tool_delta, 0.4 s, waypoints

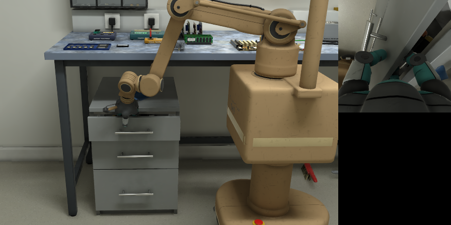R -189 635 1634, -11 90 42, 0 -42 91, 33, tips 0 -29 120, 20 12 122, -25 14 122. Camera 709, 0 35 94, 100 -1 0

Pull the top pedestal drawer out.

R500434469500500500481t500501499i497497499m512493500
